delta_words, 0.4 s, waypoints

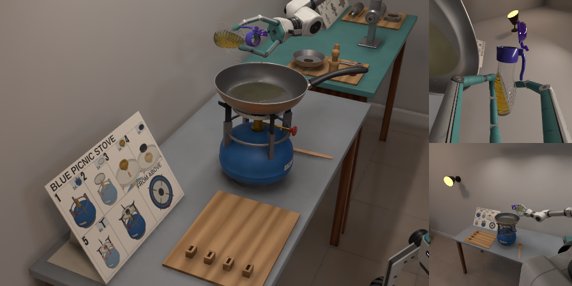R 82 674 1653, -82 2 -57, -39 -75 54, 37, tips 0 -16 196, 8 39 198, -7 -17 190. Base. Camera 1089, 1 53 85, 100 -1 0

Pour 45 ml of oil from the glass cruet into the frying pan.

R up 12 away 1 tipaway 6 tipleft 6 close 15t498526490i471449482m524508493 B500500500
